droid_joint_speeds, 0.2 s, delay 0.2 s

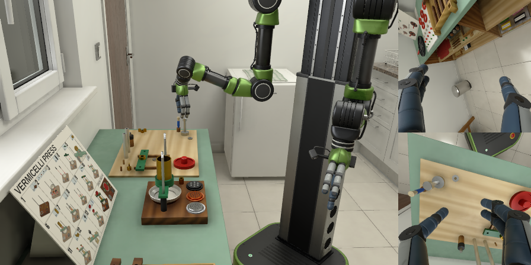R joints 39 -8 120 -36 -96 -118, 304 -483 161, 1 3 -100, 36 93 3, 59, tips 0 -39 145, 12 38 146, -12 38 147. L joints 20 -10 120 0 -104 0, 473 364 168, 67 24 -70, -66 -24 -71, 126, tips 0 75 145, 12 -74 147, -12 -74 147. Torso joints 728. Base. Camera 1292 731 683, -62 -69 -37, -74 67 1

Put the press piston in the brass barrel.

[0.39, 0.04, -0.23, 0.01, 0.15, 0.12, 0.53, 0.000, 0.000, 0.000, 0.000, 0.000, 0.000, 0.000, 0.000, 0.000, 0.00, 0.00, 0.00, 0.00, 0.00, 0.00, 0.00, 0.000, 0.000, 0.000, 0.000, 0.000, 0.000, 0.000, 0.000, 0.000, 0.000, 0.000, 0.000, 0.00]
